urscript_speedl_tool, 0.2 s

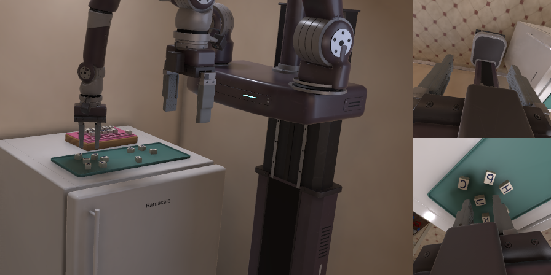R -321 491 1664, 0 100 0, 98 0 22, 36. L -21 234 1071, 0 100 0, -65 0 76, 94. Base. Camera 554, 2 26 97, 100 -8 0

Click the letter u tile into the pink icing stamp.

speedl(in_tool([-0.036, -0.023, 0.012, -0.02, 0.01, -0.15]), a=5) # right
rq_move(158) # right
speedl(in_tool([0.000, 0.000, 0.000, 0.00, 0.00, 0.00]), a=5) # left
rq_move(0) # left
set_base([0.000, 0.000, 0.00])
